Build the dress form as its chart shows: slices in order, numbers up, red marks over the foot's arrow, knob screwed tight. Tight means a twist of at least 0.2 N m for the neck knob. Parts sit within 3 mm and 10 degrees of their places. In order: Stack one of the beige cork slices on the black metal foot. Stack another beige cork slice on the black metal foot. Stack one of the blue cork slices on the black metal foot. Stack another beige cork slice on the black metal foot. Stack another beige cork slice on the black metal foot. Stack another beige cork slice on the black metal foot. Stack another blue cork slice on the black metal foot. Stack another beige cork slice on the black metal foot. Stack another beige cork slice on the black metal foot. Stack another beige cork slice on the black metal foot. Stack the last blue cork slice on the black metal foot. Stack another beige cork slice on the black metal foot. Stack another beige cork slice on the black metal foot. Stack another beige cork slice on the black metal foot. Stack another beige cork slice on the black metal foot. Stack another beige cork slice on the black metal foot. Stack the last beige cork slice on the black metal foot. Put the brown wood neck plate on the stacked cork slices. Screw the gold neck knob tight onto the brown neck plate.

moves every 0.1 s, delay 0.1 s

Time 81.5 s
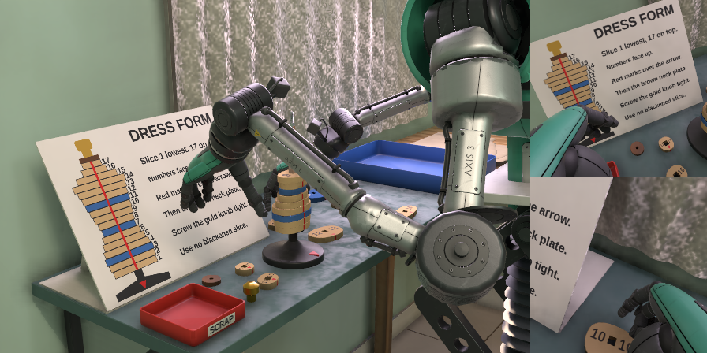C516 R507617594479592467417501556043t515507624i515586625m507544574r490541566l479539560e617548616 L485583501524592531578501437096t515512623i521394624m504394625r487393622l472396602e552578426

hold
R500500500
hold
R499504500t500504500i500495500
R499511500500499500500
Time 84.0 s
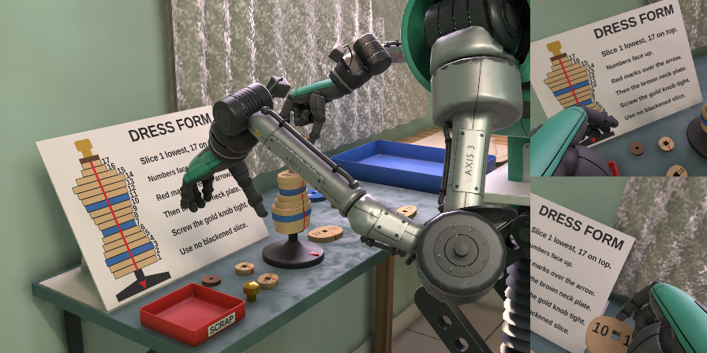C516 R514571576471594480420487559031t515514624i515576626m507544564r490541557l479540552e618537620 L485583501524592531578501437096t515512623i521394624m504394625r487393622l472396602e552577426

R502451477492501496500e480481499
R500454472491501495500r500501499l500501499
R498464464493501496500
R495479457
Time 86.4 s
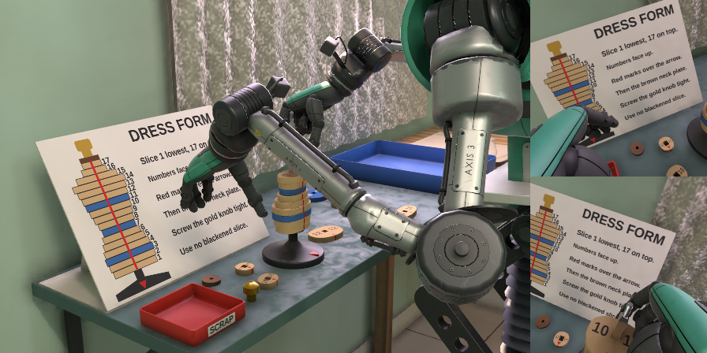C516 R511575549476592469422500562032t515514624i515577626m507545563r490543556l478542551e598537612 L485583501524592531578501437096t515512623i521394624m504394625r487393622l472396602e553577426

R501515500
hold
hold
hold
R500501500t500506499i500493499
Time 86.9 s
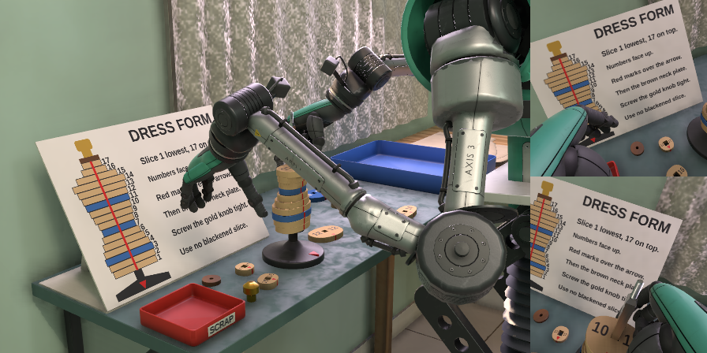C516 R511581549476592470422500562034t515513624i514578626m507545563r490543556l478542551e600541612 L485583501524592531578501437096t515512623i521394624m504394625r487393622l472396602e553577426

Rt499500500i499500500
Rt500499500i500501500
R501499500t500499500i500502500
R503494503t500498500i500502500
R506488509t500497500i500502500
R511484520t500492500i500509500m500499504r500500503l500498503e518488514
R515483531i500510500m500499506r500499504l500499503e529485519
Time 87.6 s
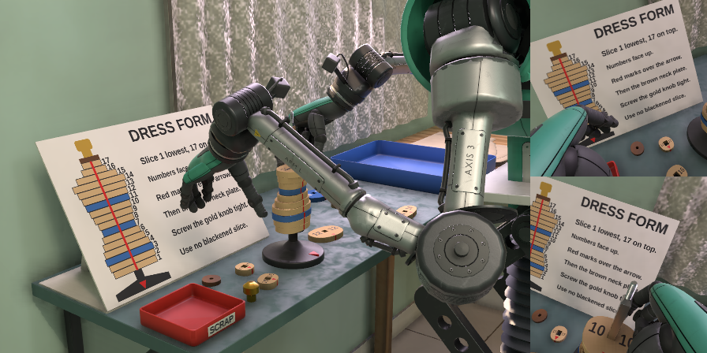C516 R512579550476592470422500562036t515511624i514580626m507545563r490543556l478542551e601541613 L484583501524592531578501437096t515512623i521394624m504394625r487393622l472396602e553577426

R516488544498500499500m500500507r500498507l501498506e540486520
R515495554497500497500m500500506l501500504e546488518
R513502560495501496500i501500500m500500505r500500503l500500503e547489515
R510506560494501495500m500500504r500500502l500500502e541491510
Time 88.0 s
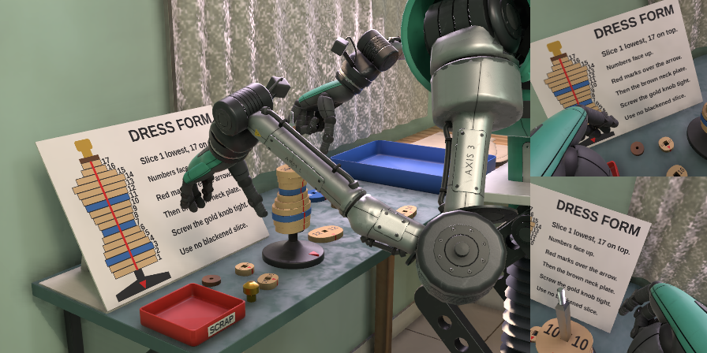C516 R518574566477592468422502562048t515504624i514590626m507544570r490541563l478540556e616535620 L485583501524592531578501437096t515512623i521394624m504394625r487393622l472396602e553577426

R508510559493501495500r500500502e537492507
R507514559493501495500
R507518558495502496500r500500502l501500501
R507521557496502497500
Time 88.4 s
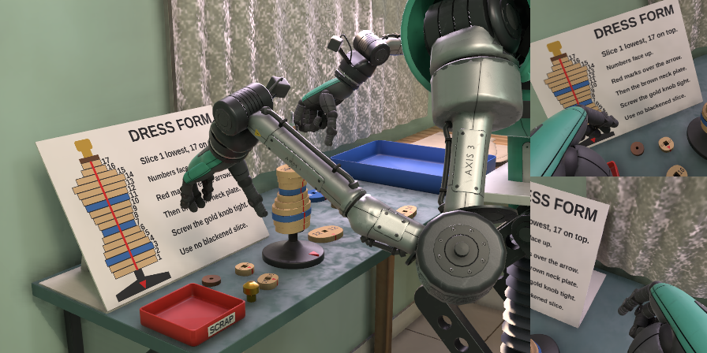C516 R522578590483590460423513563048t515504624i515589626m507544574r490541565l478540558e630532623 L485583501524592531578501437096t515512623i521394624m504394625r487393622l472396602e553577426

R507524554499502499500l500499501
R507528553501502501500l500499501
R507531550504502502500
R507534548506502503500
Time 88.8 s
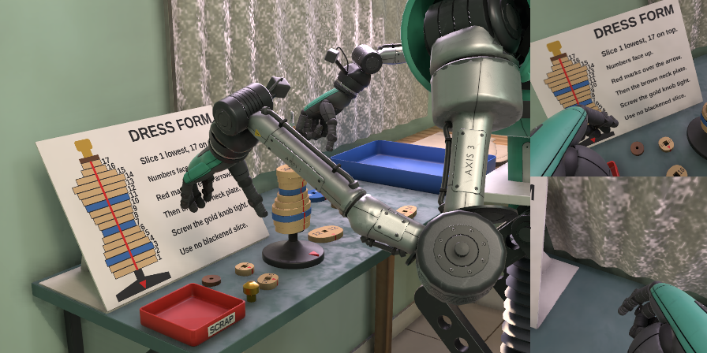C516 R525587612483589458425516564048t515504624i515589626m507544574r490541566l478539559e637533623 L485583501524592531578501437096t515512623i521394624m504394625r487393622l472396602e553577426

R506536545507502505500e505506498
R507540543507501505500
R506541539507501505500
R505542533506501504500
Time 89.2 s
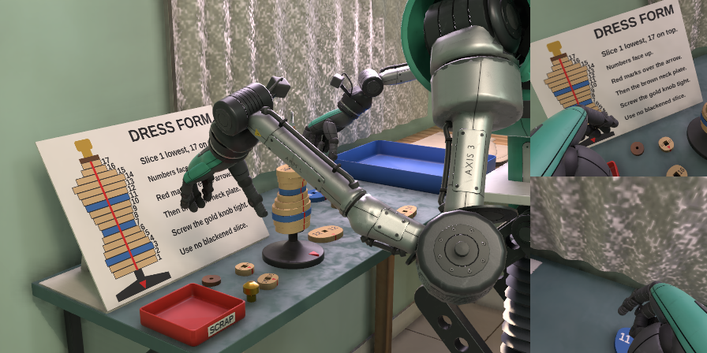C516 R528601631478591466426507566048t515504624i515589626m507544574r490541566l479539560e639536622 L485583501524592531578501437096t515512623i521394624m504394625r487393622l472396602e553577426

R503536522504501503500
R501528513
R500515505
R500506501
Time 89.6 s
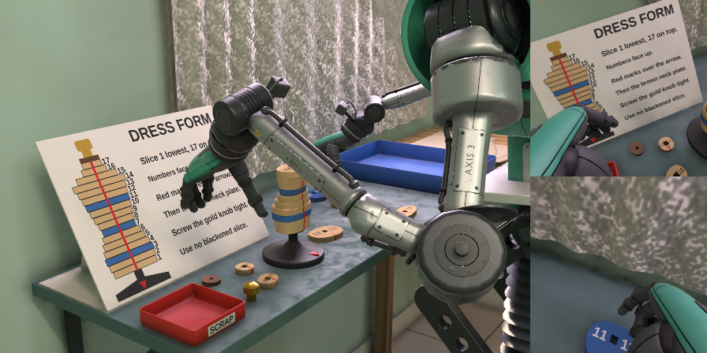C516 R529616642474592471426501567048t515504624i515589626m507544574r490541566l479539560e636541620 L485583501524592531578501437096t515512623i521394624m504394625r487393622l472396602e553577426

hold
hold
hold
hold
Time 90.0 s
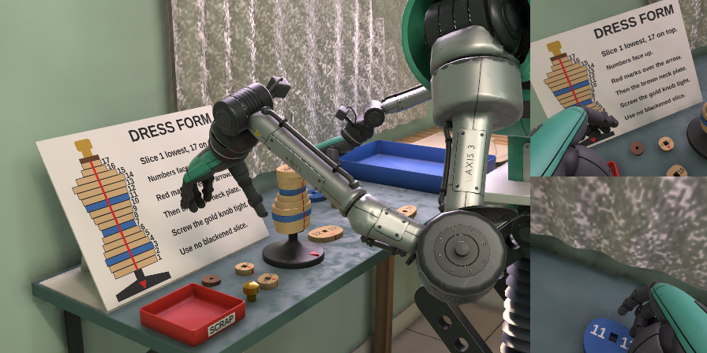C516 R529617642474592471426500567048t515504624i515589626m507544574r490541566l479539560e636542620 L485583501524592531578501437096t515512623i521394624m504394625r487393622l472396602e553577426

R499507500t500504500i500498500
R499513500500501500500t500506500i500496500
R500513500t500506500
R500507500t500505500i500496500
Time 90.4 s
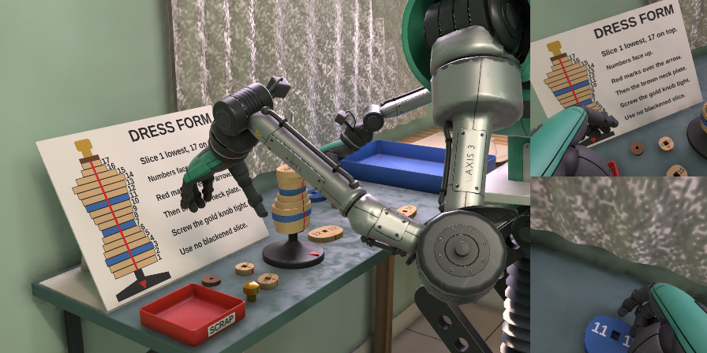C516 R529621642474592471427500568042t515508624i515586626m507544574r490541566l479539560e635543620 L485583501524592531578501437096t515512623i521394624m504394625r487393622l472396602e553577426

R500504500t500505500i500496500
R500502500t500504500i500496500
Rt500499500i500496500
R501498500t500502500r500500499
